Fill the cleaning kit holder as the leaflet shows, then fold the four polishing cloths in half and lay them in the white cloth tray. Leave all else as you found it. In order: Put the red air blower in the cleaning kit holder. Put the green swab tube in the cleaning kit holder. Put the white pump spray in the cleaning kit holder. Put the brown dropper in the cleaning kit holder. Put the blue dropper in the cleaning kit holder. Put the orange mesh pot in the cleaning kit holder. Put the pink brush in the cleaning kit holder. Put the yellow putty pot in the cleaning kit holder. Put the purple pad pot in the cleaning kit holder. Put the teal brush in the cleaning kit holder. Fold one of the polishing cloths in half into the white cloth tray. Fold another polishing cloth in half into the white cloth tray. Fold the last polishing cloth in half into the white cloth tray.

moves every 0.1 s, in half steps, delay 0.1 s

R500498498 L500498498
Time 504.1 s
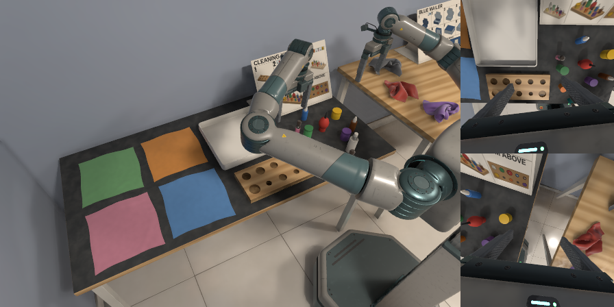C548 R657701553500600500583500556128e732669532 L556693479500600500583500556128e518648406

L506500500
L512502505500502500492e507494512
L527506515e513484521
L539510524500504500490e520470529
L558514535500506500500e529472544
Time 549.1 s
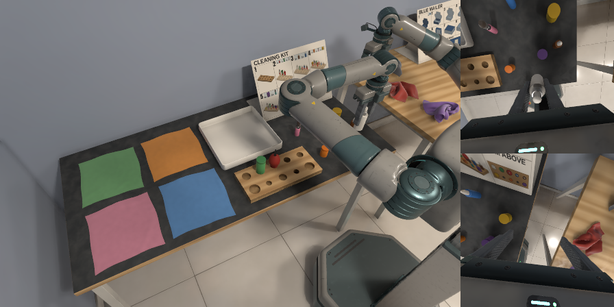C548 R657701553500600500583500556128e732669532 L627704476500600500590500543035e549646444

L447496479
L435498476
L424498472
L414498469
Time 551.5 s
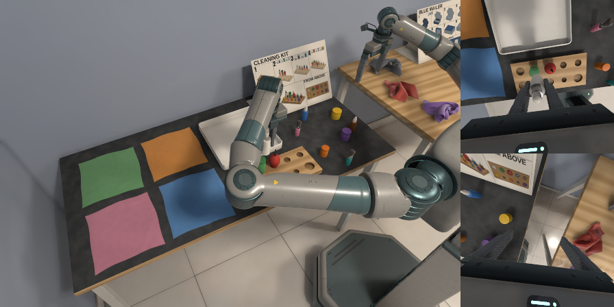C548 R657701553500600500583500556128e732669532 L527703444501600500590499543035e506656364

L433498476
L445504479
L455514482
L467532488e501506482
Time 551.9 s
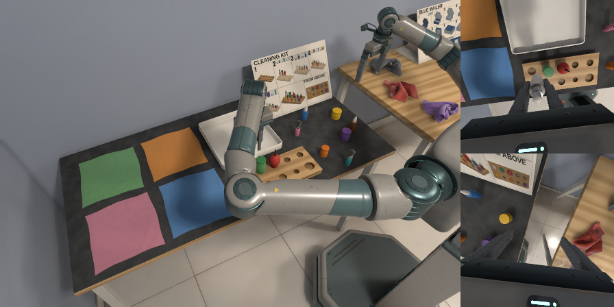C548 R657701553500600500583500556128e732669532 L515703440501600500590500543035e506657358

Re496502500 L477548491e501514488
L488564495
L496576496
L502586498
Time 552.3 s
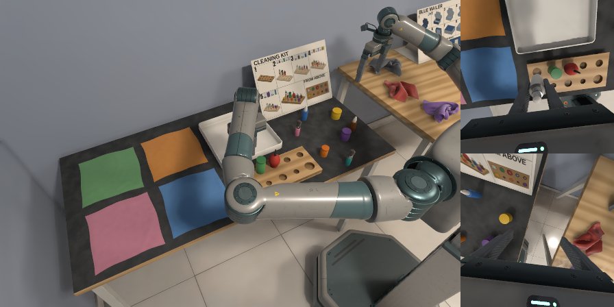C548 R657701553500600500583500556128e731669532 L510710439500600500590500543035e506658355

L502588498
L502582498
L502572498
L502554500
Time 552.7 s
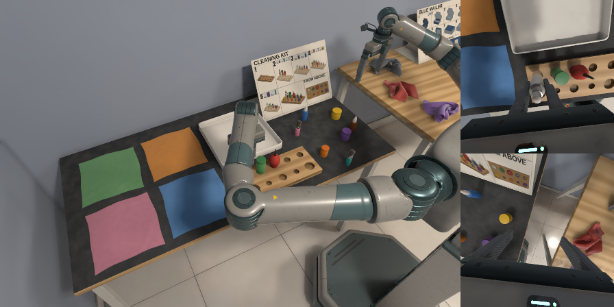C548 R657701553500600500583500556128e732669532 L510725438500600500590500543035e506665354

L502538500
hold
L502508498
hold
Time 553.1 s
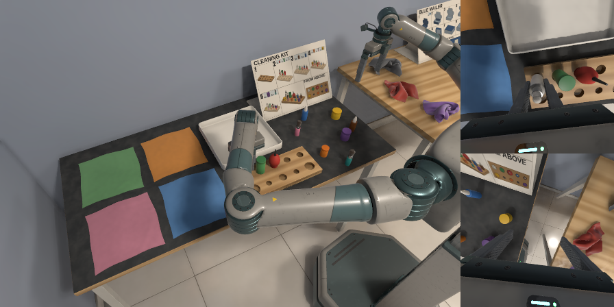C548 R657701553500600500583500556128e732669532 L510732438500600500590500543035e506667353

hold
L502498500
L502498500
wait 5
L504498500
hold
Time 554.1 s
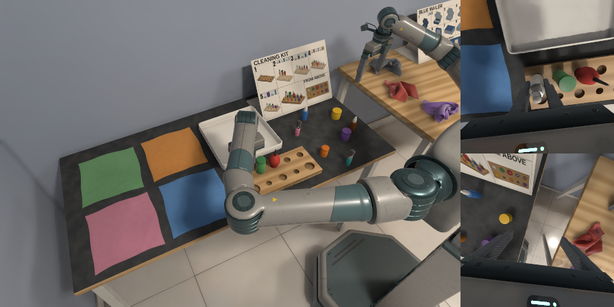C548 R657701553500600500583500556128e732669532 L510732438500600500590500543035e506667353

hold
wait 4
L502500500
L502502500
L502506498
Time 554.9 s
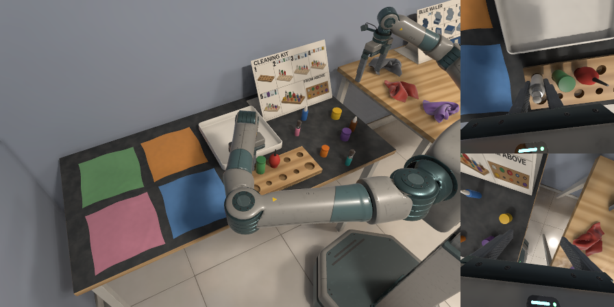C548 R657701553500600500583500556128e732669532 L510733439500600500590500543035e506667354

L502510498
L502514498
L502516498
L502516498
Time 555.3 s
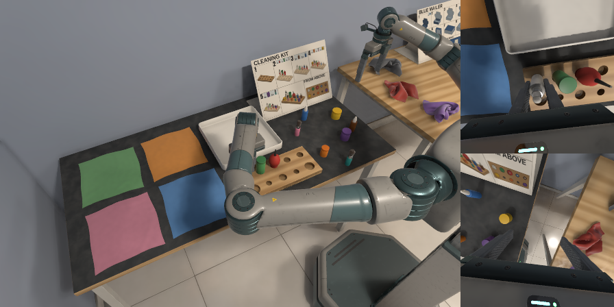C548 R657701553500600500583500556128e732669532 L510734439500600500590500543035e506668353

L502514500
L502510500
L502506500
hold
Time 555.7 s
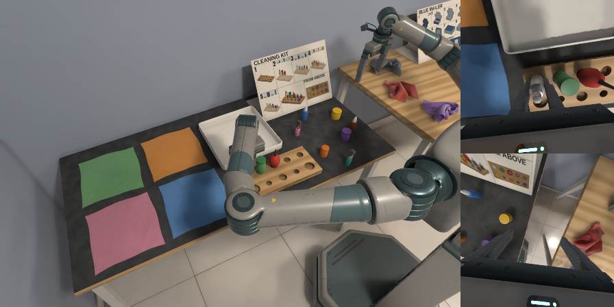C548 R657701553500600500583500556128e732669532 L510737439500600500590500543035e506669353

hold
hold
L502500498500500500515
L500500498500500500514
hold
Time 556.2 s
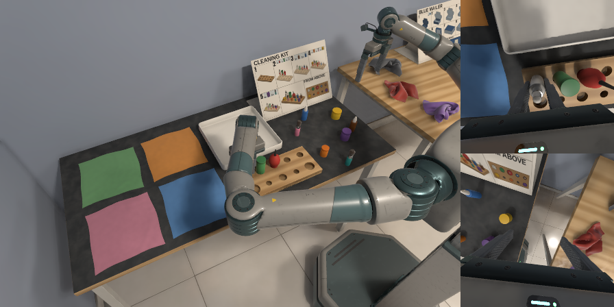C548 R657701553500600500583500556128e732669532 L510737439500600500590500543050e506669353

hold
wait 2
L502488500
L502474500
L502452500
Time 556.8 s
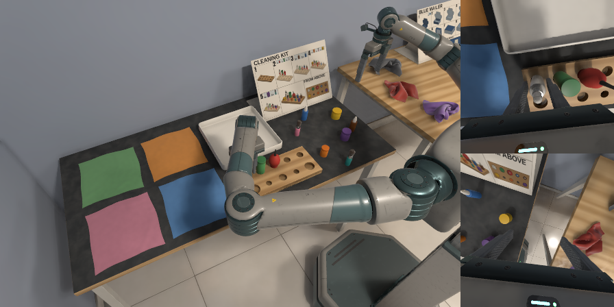C548 R657701553500600500583500556128e732669532 L510737439500600500590500543049e506669353

L502432500e498472504
L502412498e496464506
L502402498e498462508
L502402498e497462512
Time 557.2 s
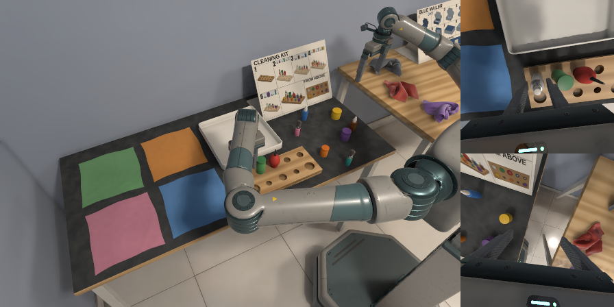C548 R657701553500600500583500556128e732668532 L510728439500600500590500543049e506665354

L502406500
L506426500
L508444502
L514466505
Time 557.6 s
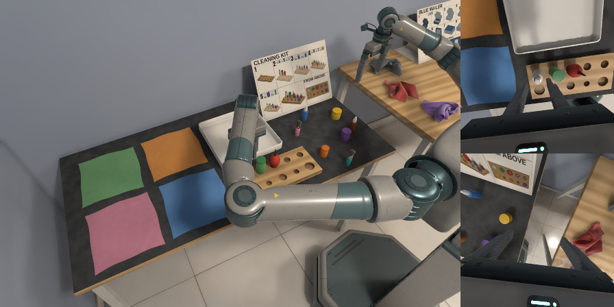C548 R657701553500600500583500556128e732669532 L511713439500600500590500543049e506659355

L521482511
L531494514
L539498520
L549498523
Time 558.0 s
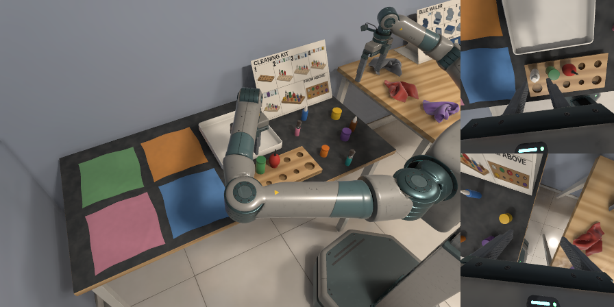C548 R657701553500600500583500556128e732669532 L513710440500600500590500543049e506658357

L558498529
L564498532
L572498538
L578498542
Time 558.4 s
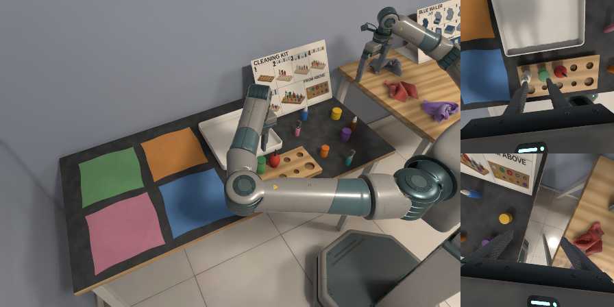C548 R657701553500600500583500556128e732669532 L521710445500600500590500543049e506658362

L587498545
L593498547e508496576
L597498551e513494585
L601498554e517490593
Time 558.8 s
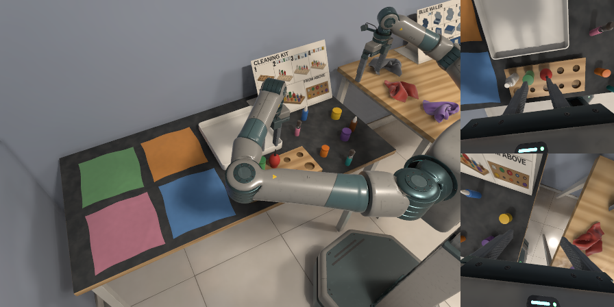C548 R657701553500600500583500556128e732669532 L534710452500600500590500543049e507658373

L607498556
L612498560
L616498560
L618498562
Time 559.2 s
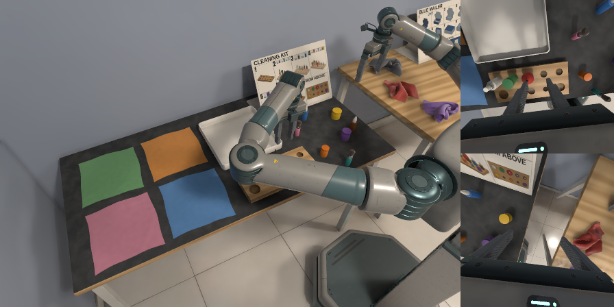C548 R657701553500600500583500556128e732669532 L550710461500600499590501543049e510657388

L620498563
L622498563
L622498565
L622498563e566492614
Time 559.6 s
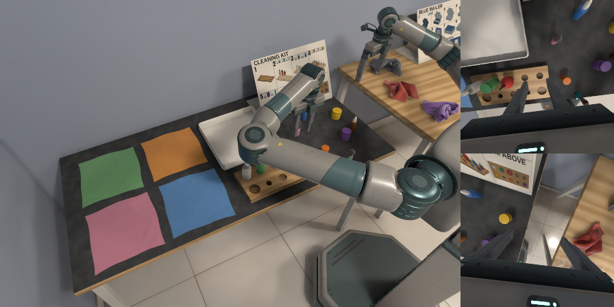C548 R657701553500600500583500556128e732669532 L569710471500600499590501543049e516656406

L620498563e570488608
L620498561e576492606
L618498562e580498602
L616498562e583494595
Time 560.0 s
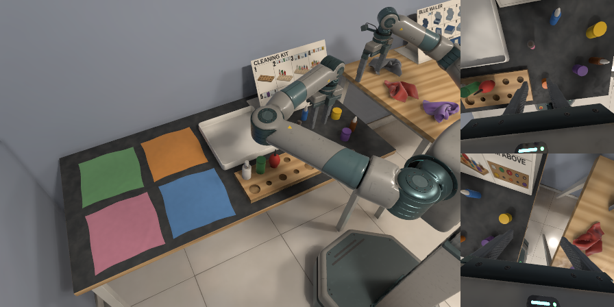C548 R657701553500600500583500556128e732669532 L590710483500600499590501543049e531654428

L612498560e585496589
L607498556
L603498554
L599500551
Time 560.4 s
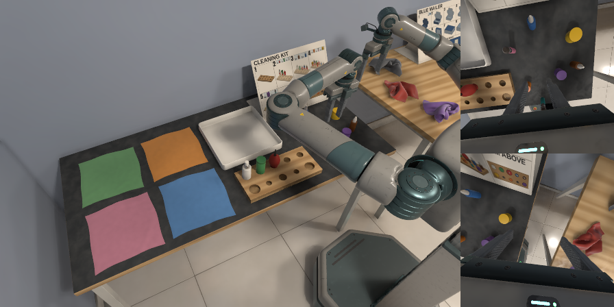C548 R657701553500600500583500556128e732669532 L608710492500600499590501543049e544653441

L593500549
L587498545
L580498542
L572498536
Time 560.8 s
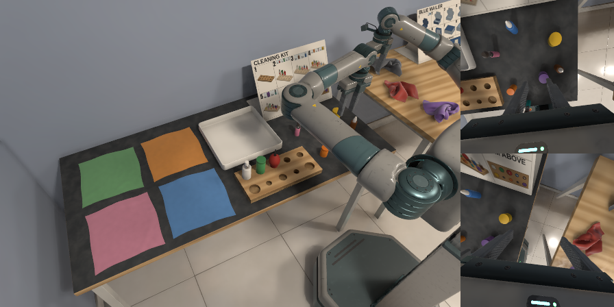C548 R657701553500600500583500556128e732669532 L623710500500600499590501543049e557653451

L566498532
L558498529
L549498525
L541504520
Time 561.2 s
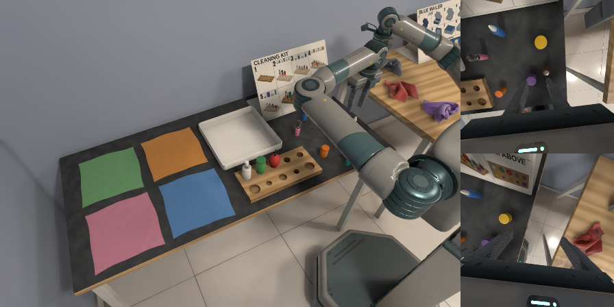C548 R657701553500600500583500556128e732669532 L632710505500600499590500543049e565652455

L533512516
L523526511
L516540507
L508554504
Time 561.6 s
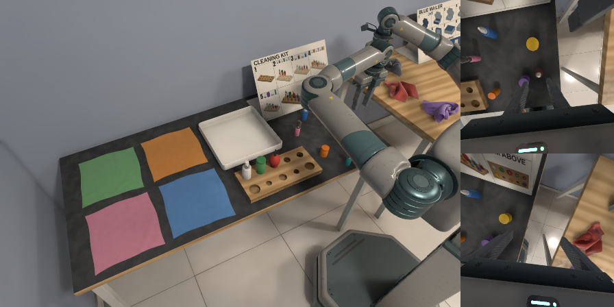C548 R657701553500600500583500556128e731669532 L638712509500600499590500543049e571653458

L504566500
L502576496
L500582496
L500582496
